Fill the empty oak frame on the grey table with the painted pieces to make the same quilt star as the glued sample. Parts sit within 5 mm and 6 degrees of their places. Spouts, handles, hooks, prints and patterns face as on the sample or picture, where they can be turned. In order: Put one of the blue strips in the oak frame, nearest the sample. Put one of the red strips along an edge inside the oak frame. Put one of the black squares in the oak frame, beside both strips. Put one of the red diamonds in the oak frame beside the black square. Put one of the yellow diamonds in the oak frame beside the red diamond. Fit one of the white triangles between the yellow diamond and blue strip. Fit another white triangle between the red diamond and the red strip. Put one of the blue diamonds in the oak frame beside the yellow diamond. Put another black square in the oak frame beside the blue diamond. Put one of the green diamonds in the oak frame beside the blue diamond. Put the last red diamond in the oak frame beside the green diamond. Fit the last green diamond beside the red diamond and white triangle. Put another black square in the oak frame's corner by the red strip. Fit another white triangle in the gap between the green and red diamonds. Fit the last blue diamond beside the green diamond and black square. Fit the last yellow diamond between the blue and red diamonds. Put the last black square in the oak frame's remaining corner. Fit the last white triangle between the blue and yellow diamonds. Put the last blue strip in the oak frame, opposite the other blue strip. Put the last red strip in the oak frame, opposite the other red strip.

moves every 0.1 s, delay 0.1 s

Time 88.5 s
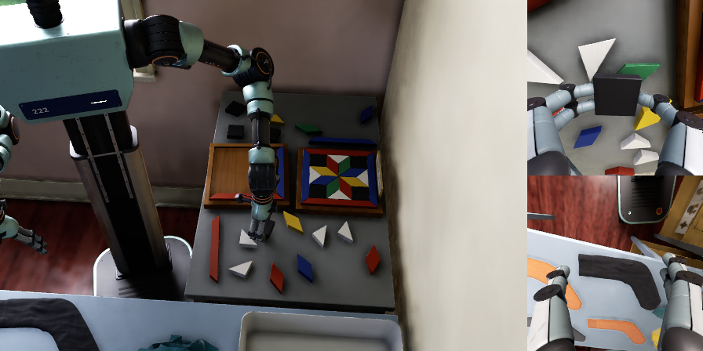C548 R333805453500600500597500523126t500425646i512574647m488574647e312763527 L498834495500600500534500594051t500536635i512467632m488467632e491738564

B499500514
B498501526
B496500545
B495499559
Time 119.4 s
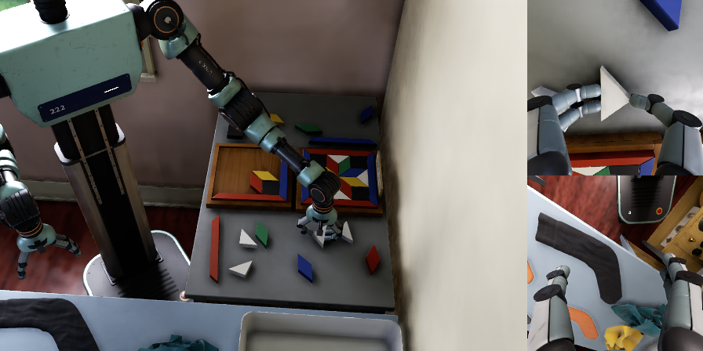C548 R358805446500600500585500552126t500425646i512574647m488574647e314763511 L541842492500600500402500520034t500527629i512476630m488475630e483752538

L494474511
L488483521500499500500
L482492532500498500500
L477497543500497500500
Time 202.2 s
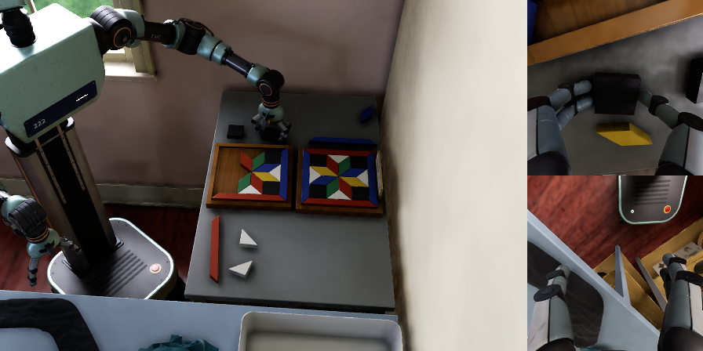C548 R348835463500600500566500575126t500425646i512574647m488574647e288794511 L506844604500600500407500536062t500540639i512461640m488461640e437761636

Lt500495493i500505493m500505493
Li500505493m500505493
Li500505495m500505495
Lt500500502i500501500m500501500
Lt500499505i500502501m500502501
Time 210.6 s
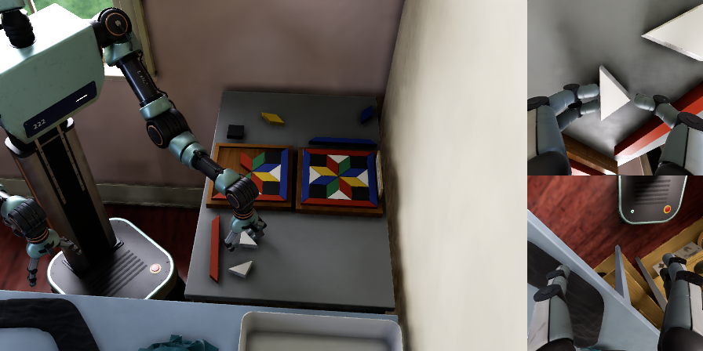C548 R348835463500600500566500575126t500425646i512574647m488574647e287793512 L484845488500600500421500438040t500532629i512474631m488474631e428777544

Lt500494500i500505500m500505500
Lt500499500i500501500m500501500
Lt500497499i500501499m500501499
Lt500495498i500503498m500503498
Lt500494498i500504498m500504498
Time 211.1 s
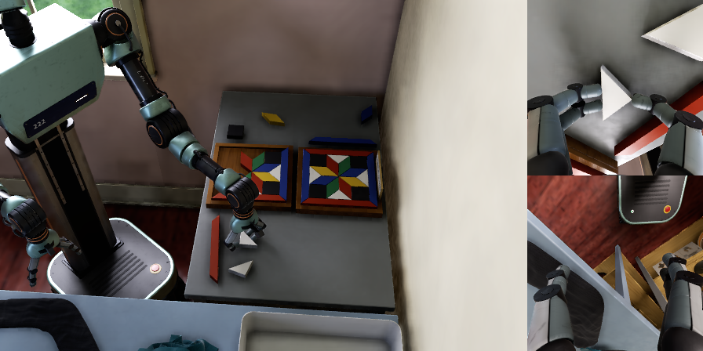C548 R348835463500600500566500575126t500425646i512574647m488574647e287793512 L484845488500600500421500438035t500529629i512476631m488477631e428777544

hold
Lt500494498i500506498m500505498
L499497501
L499487501
L499477502m500505499
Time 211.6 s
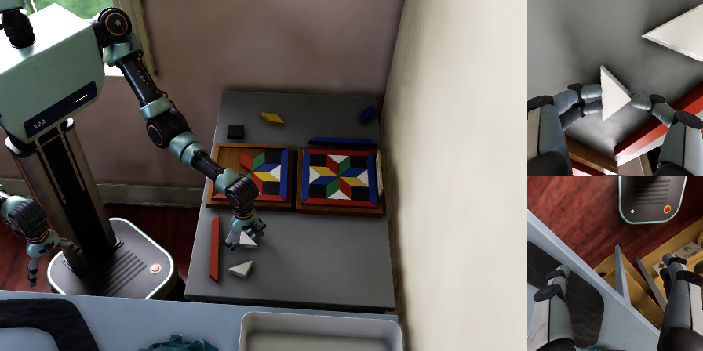C548 R348835463500600500566500575126t500425646i512574647m488574647e287793512 L484845488500600500421500438034t500529629i512477630m488477630e428777544

L500472505500499499500
L500474512500497500500
L501483525500493500500
L502492538500489500500
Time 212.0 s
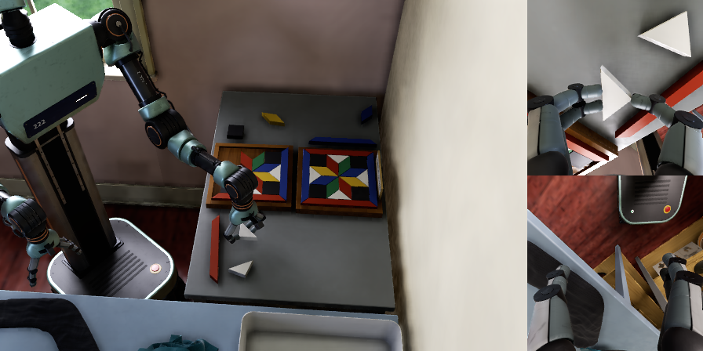C548 R348835462500600500566500575126t500425646i512574647m488574647e287793512 L484834491500600500423500436034t500529630i512477630m488477630e426781547

L503497551500486500500
L503497558500484500500
L503498563501482500500
L503498561500483501500
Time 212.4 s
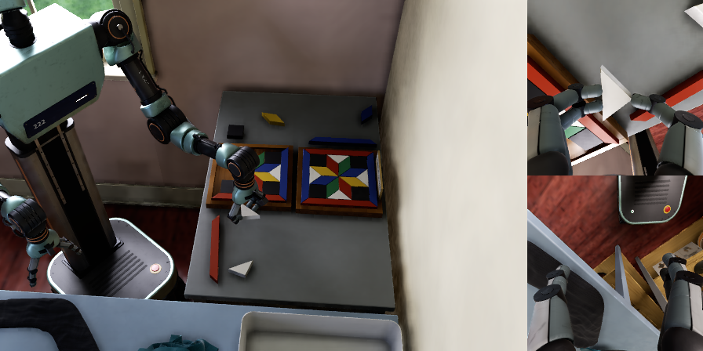C548 R348835463500600500566500575126t500425646i512574647m488574647e287793511 L486833512501600500437500422034t500529630i512477630m488478630e425789565

L503498563500482501500
L503499562500483500500
L503500562501483500500
L503501563501482500500
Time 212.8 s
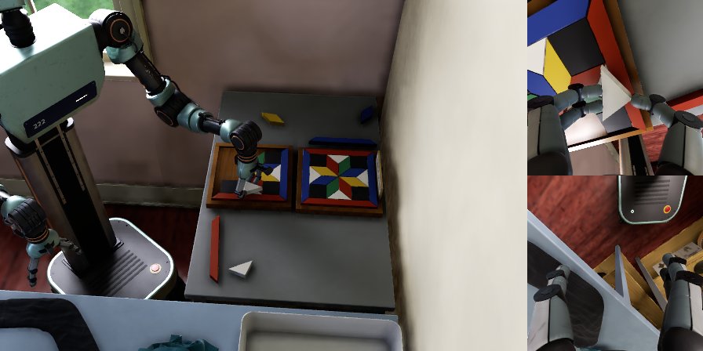C548 R348835463500600500566500575126t500425646i512574647m488574647e287793511 L487833537501600500459500409034t500529630i512477630m488478630e428790591

L503501561500482500500
L503501560500483501500
L503501554500485501500
L502501546500487500500
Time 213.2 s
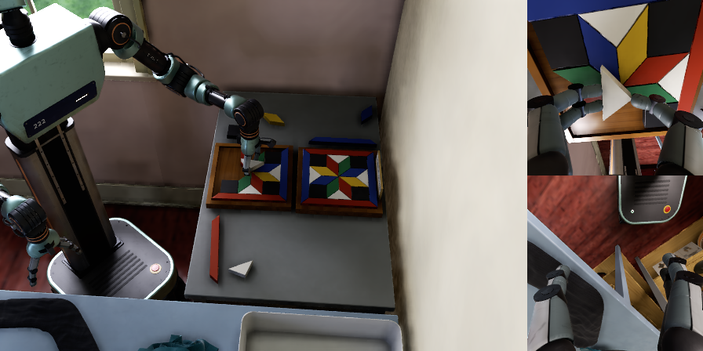C548 R348835463500600500566500575126t500425646i512574647m488574647e287793511 L489834562500600500482500402034t500529630i512477630m488478630e432780618

L501502533500491500500
L500501520500494500500
L499501509
hold
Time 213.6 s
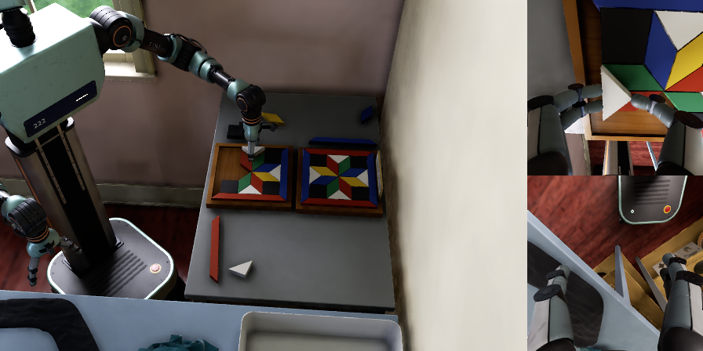C548 R348835463500600500566500575126t500425646i512574647m488574647e288794511 L490835574500600500495500400034t500529630i512477630m488478630e433771629

hold
hold
hold
L499498501
L499498501500502500500
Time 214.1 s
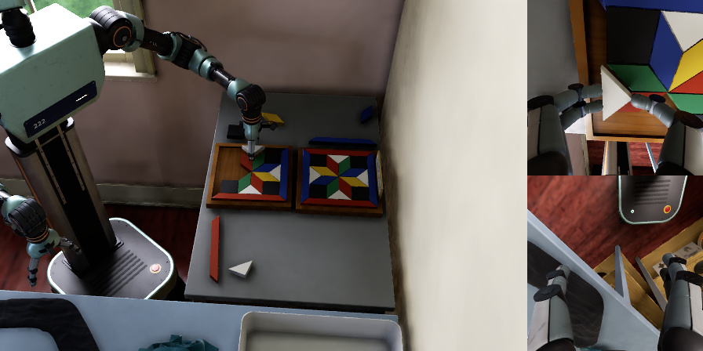C548 R348835463500600500566500575126t500425646i512574647m488574647e288794511 L490835574500600500494500400034t500529630i512477630m488478630e433771629

L499500501
L499503501
L498504500
L498505500
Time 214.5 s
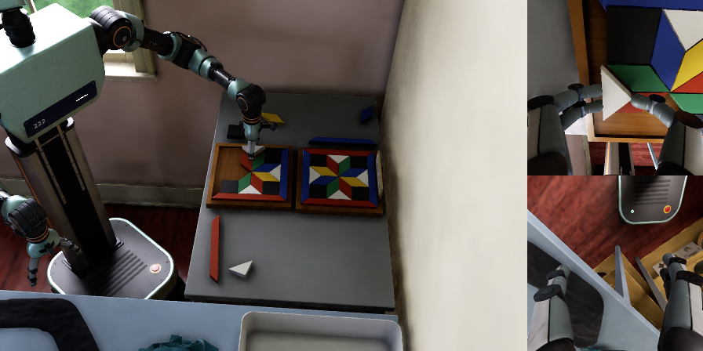C548 R348835463500600500566500575126t500425646i512574647m488574647e288794511 L490836575500600500493500400034t500529630i512477630m488478630e432772629

L499505500
L499505500
L500504499
L501501497
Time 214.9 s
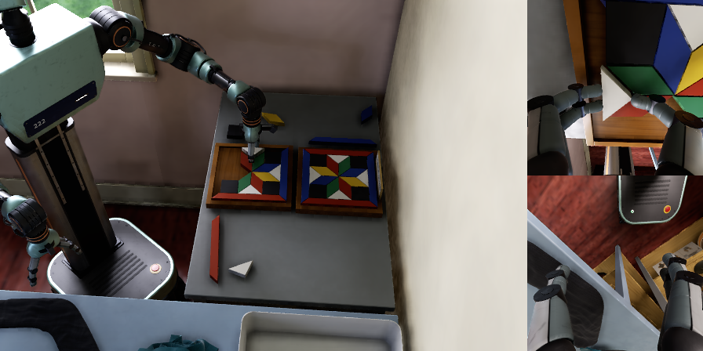C548 R348835463500600500566500575126t500425646i512574647m488574647e288794511 L490839575500600500493500400034t500529630i512477630m488478630e431774628

L501499495
hold
hold
hold
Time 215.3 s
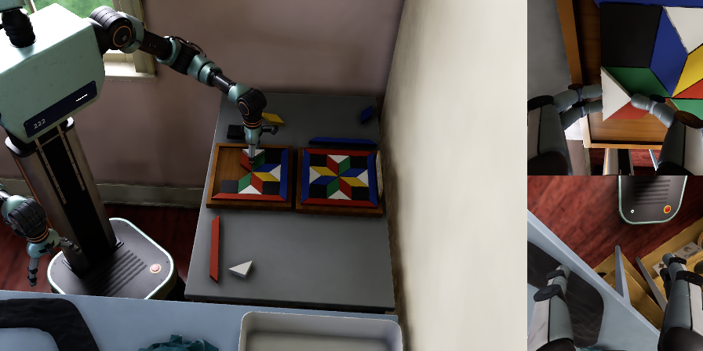C548 R348835463500600500566500575126t500425646i512574647m488574647e288793511 L490839573500600500493500400034t500529630i512477630m488478630e431775626

L500499500t500497499i500502500m500502500
L500500500t500500499i500501500m500501500
Lt500502500i500499500m500499500
Lt500503500i500497500m500497500
L499498500t500504500i500496499m500496499
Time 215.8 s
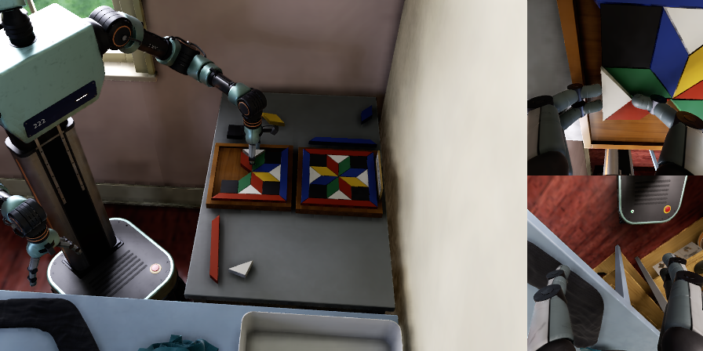C548 R348835463500600500566500575126t500425646i512574647m488574647e288793511 L491839573500600500493500400038t500531629i512475631m488476631e431775626

L500497500t500506502i500492499m500491499
L503495501500498500500t500503501i500494500m500493500
L507492503500494500500t500500499
L517491506500487500500t500498499
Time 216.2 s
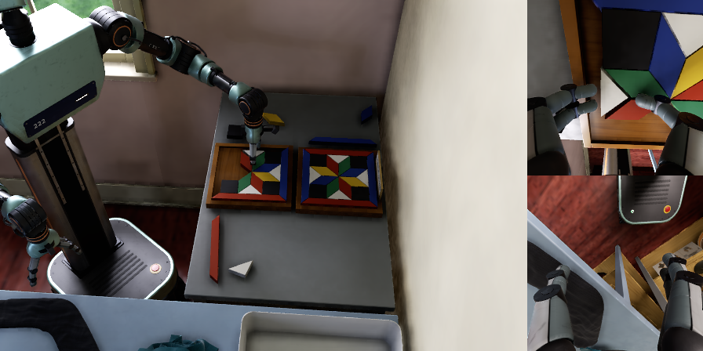C548 R348835463500600500566500575126t500425646i512574647m488574647e288794511 L492837574500600500496500400049t500535630i512469631m488468631e433774626

L528491508500480500500
L538489511500474500500
L544485513500470499500
L546482514501469499500
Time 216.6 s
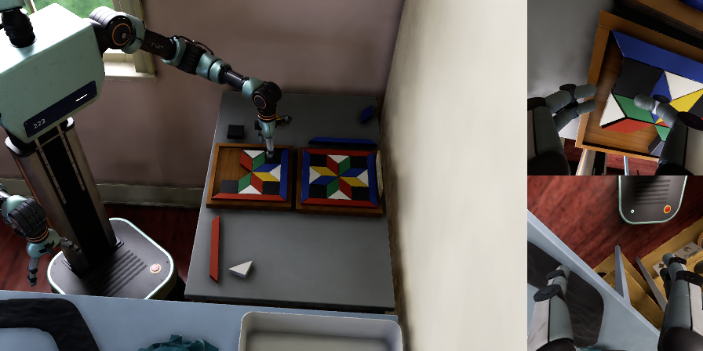C548 R348835463500600500566500575126t500425646i512574647m488574647e288793511 L507833578499600500529500404048t500533630i512468631m488468631e440772621

L548481514501468499500
L546482513500468499500
L546483513500468499500
L541484512500472499500
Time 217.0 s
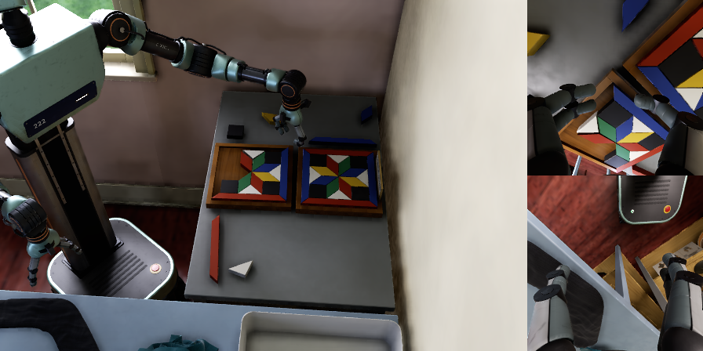C548 R348835463500600500566500575126t500425646i512574647m488574647e288793511 L526826584500600500569500428048t500533630i512468631m488468631e451767609

L534486510501477499500
L524489507501483499500
L515493505501489499500
hold
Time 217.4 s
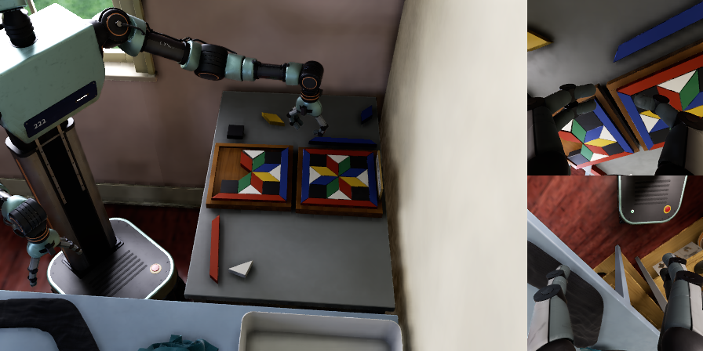C548 R348835463500600500566500575126t500425646i512574647m488574647e287793511 L538822587500600500585500448048t500533630i512468631m488468631e459760599

L501498501500498500500
hold
L499498499
hold
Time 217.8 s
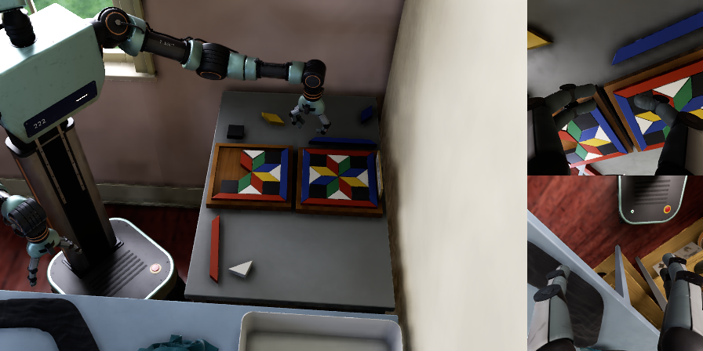C548 R348835463500600500566500575126t500425646i512574647m488574647e287793511 L538822587500600500586500449048t500533630i512468631m488468631e460759598

B501507500
B501519501
B502535501
B502547502
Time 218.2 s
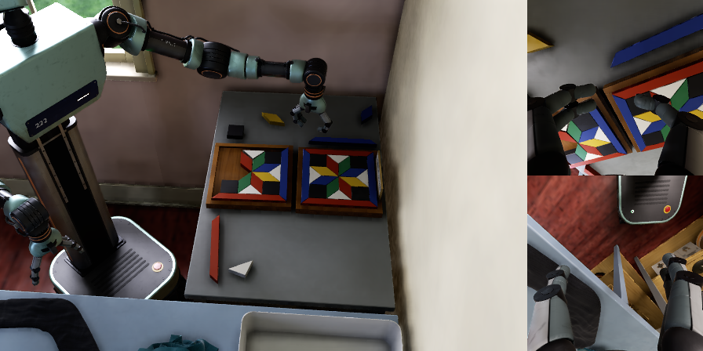C548 R352835466500600501566499575126t500425646i512574647m488574647e292793516 L542821591500600501586500449048t500533630i512468631m488468631e464759603

B503557502
B504563503
B504567503
B504564503
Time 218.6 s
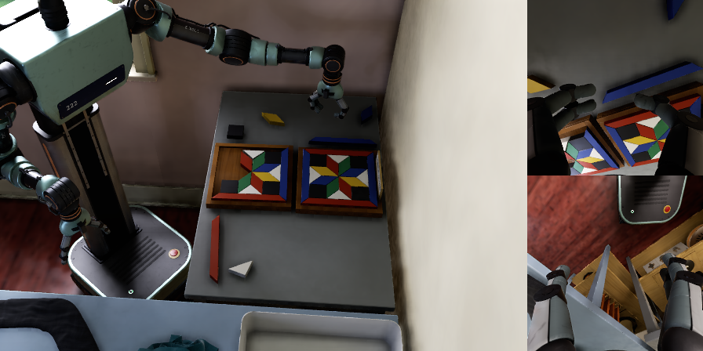C548 R371835486500600500565500576126t500425646i512574647m488574647e310793534 L560822611500600500587500450048t500533630i512468631m488468631e482759622

B503559502
B503553502
B502542501
B502529501
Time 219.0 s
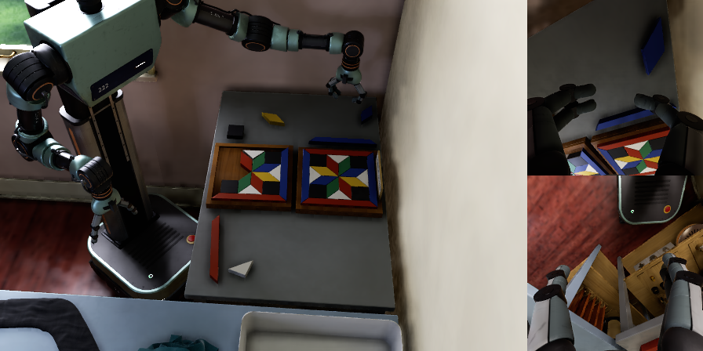C548 R387835502500600500565500576126t500425646i512574647m488574647e325793549 L576823629499600500587501450048t500533630i512468631m488468631e496759638

B501515501
hold
hold
hold
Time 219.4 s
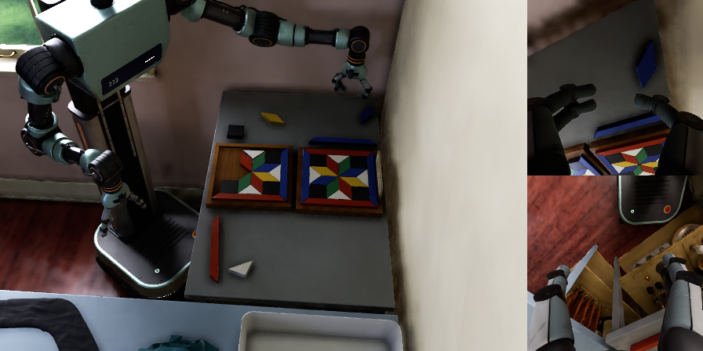C548 R389835504500600500565500576126t500425646i512574647m488574647e327793551 L578822631500600500587500450048t500533630i512468631m488468631e499759641

hold
hold
hold
hold
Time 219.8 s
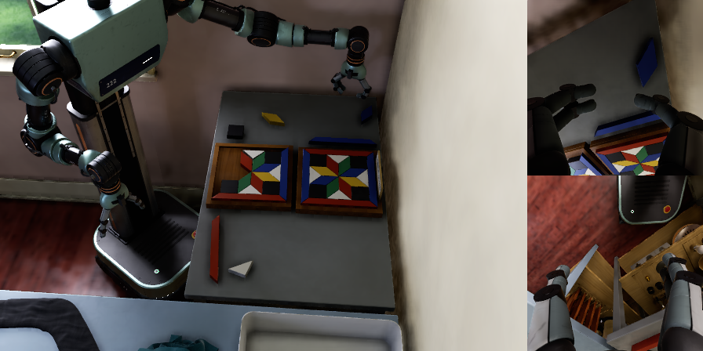C548 R390835504500600500565500576126t500425646i512574647m488574647e328793552 L578822631500600500587500450048t500533630i512468631m488468631e499759641

hold
hold
R499503500e501504500 L498502500e501503499
R499510501e501511501 L499509501e501510499
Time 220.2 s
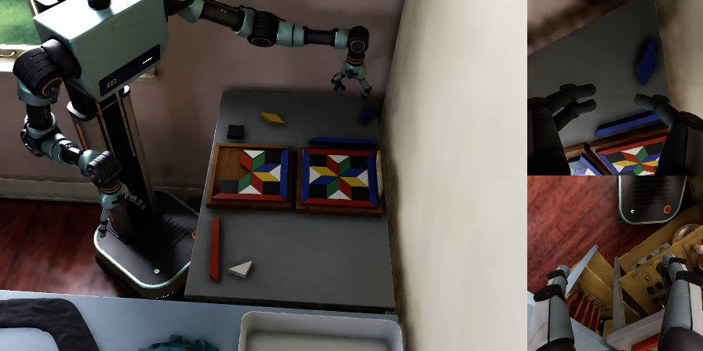C548 R389835504500600500565500576126t500425646i512574647m488574647e328794552 L578822631500600500587500450048t500533630i512468631m488468631e499759641

R499519501e501519500 L499518500e501518499
R499524500e500523500 L499523500e500522498
R499526499e500523500 L499525499e500523498
R499524499e500522500 L499523500e500522499
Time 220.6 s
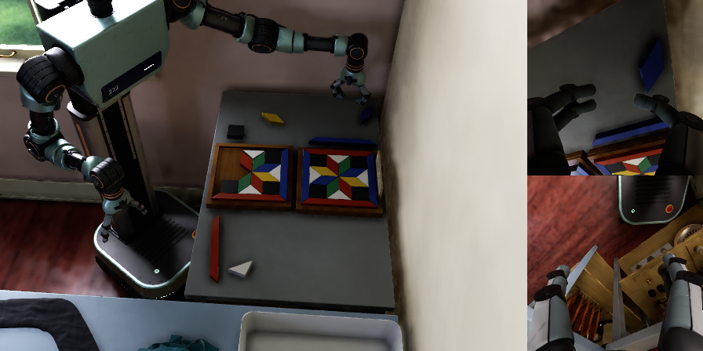C548 R390846504500600500565500576126t500425646i512574647m488574647e328802552 L578833631500600500587500450048t500533630i512468631m488468631e499767641

R498519500e501522499 L498518500e500522500
R499510500e501517499 L498509501e500516502
hold
L499498500
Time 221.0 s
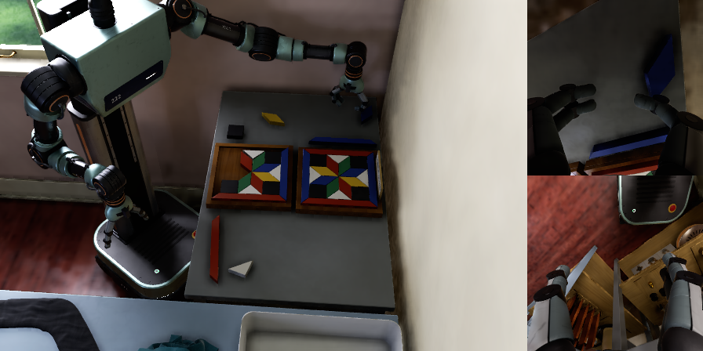C548 R390850504500600500565500576126t500425646i512574647m488574647e328809552 L578837631500600500587500450048t500533630i512468631m488468631e499774641

hold
hold
hold
hold
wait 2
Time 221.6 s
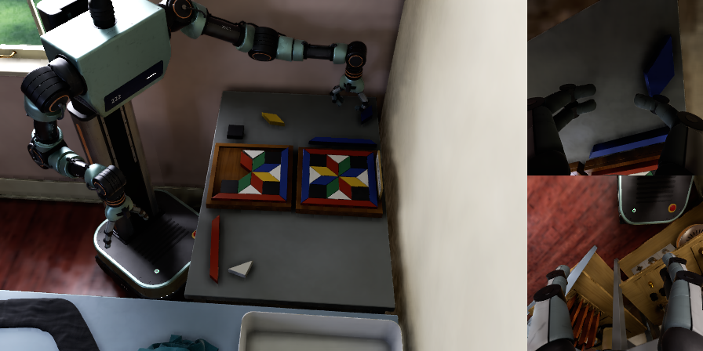C548 R390850504500600500565500576126t500425646i512574647m488574647e328808552 L578837631500600500587500450048t500533630i512468631m488468631e499774641

hold
L498498500
hold
L498498500
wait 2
L501498494499513498500
L504497489498525497500
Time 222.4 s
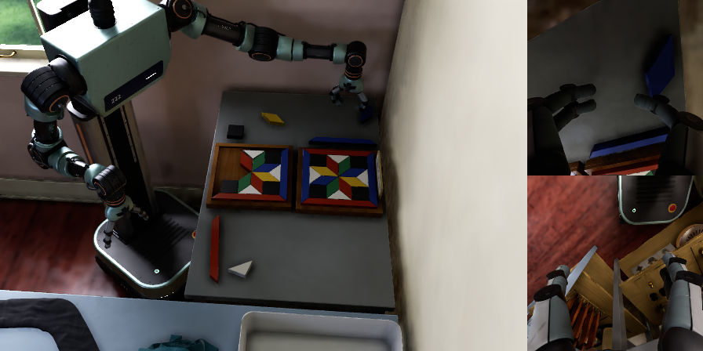C548 R389850504500600500565500576126t500425646i512574647m488574647e328808552 L578837631500600500586500450048t500533630i512468631m488468631e499774641

L506496486497531496500
L506496486497532495500
L506496486498533495500
L505497487498532495500
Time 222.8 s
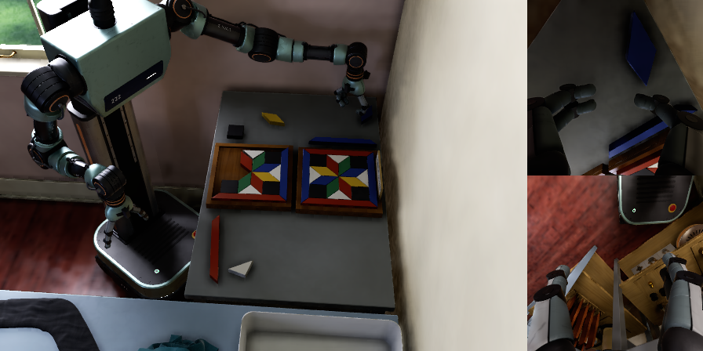C548 R390850504500600500565500576126t500425646i512574647m488574647e328808552 L580836625505600495556493418048t500533630i512468631m488468631e499774639

L506496487499532494500
L506496487499532494500
L506496486499532493500
L505496486500531493500
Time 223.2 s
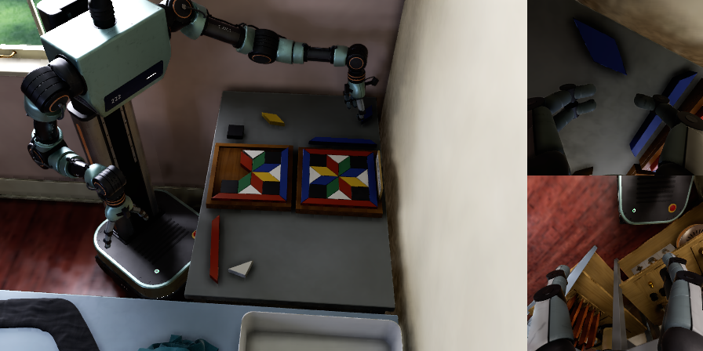C548 R389850504500600500565500576126t500425646i512574647m488574647e328808552 L583835620509599491514489402048t500533630i512468631m488468631e499774638

L505497486500532493500
L506496486501532492500
L506497487501531492500
L505497488501529492500
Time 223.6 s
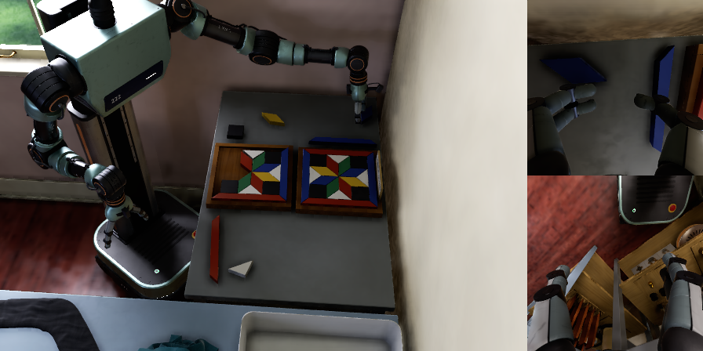C548 R390850504500600500565500576126t500425646i512574647m488574647e328808552 L586834614514598486469491405048t500533630i512468631m488468631e500774636

L503497492501519495500
hold
L499498500500501499500
hold
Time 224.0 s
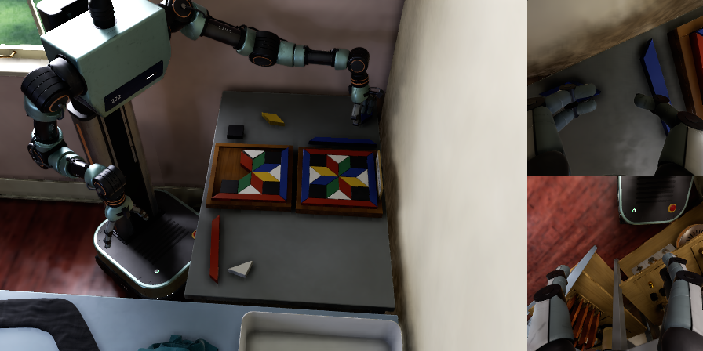C548 R390850504500600500565500576126t500425646i512574647m488574647e328808552 L588834611516597484448494415048t500533630i512468631m488468631e500774635

hold
hold
Lt500505505i500494505m500495505
Lt500514513i500482514m500482514
Lt500528516i500467515m500468515
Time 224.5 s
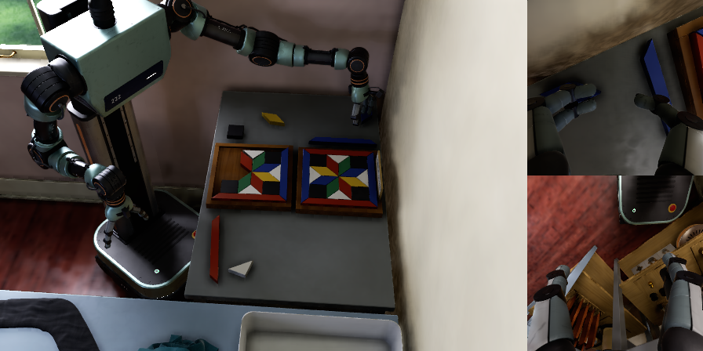C548 R389850504500600500565500576126t500425646i512574647m488574647e328808552 L588834612517597483448494415053t500536632i512465634m488465634e500774635

Lt500534511i500465510m500465510
Lt500527504
Lt500516499i500489500m500488500
hold
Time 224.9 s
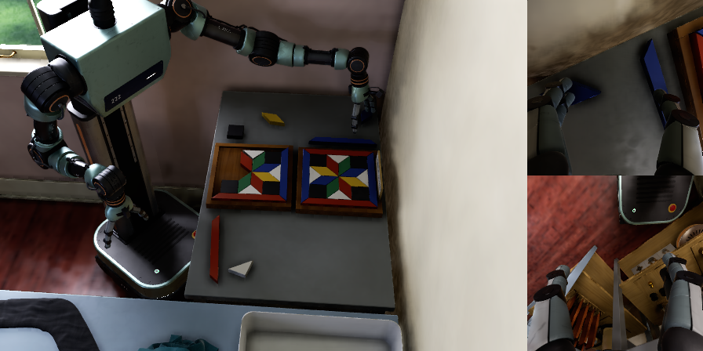C548 R389850504500600500565500576126t500425646i512574647m488574647e328808552 L588834612517597483448494415126t500571646i512428647m488428647e500774635

hold
L498504500t500501500
L498509500
L498510500
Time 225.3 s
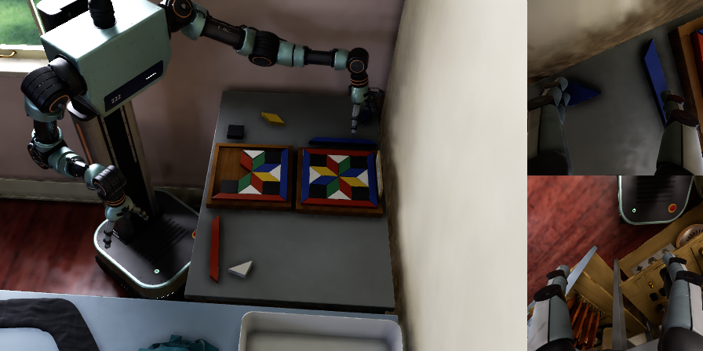C548 R389850504500600500565500576126t500425646i512574647m488574647e328808552 L588836612517597483448494415126t500575645i512426647m488426646e499774635

L498507500
L492504501500500500500
L485502502m500501500
L481501503m500502501
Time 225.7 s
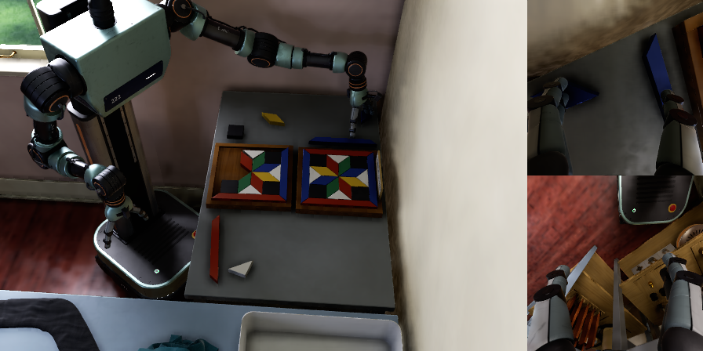C548 R389850504500600500565500576126t500425646i512574647m488574647e328808552 L586838612517597484448495415126t500575645i512426647m488423646e497777637

L480500502m500503501
L480500502m500504502
L480500502
L479500502m500505502
